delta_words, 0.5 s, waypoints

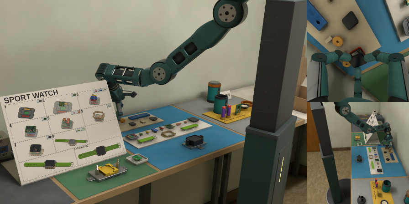R -152 652 1667, 0 100 0, -45 0 -89, 35, tips 0 -27 136, 22 13 136, -23 13 136. Base. Camera 694, 1 32 95, 100 -5 0

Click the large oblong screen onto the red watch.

R down 15 ccw 1 close 15t500503499i497498498m504497498
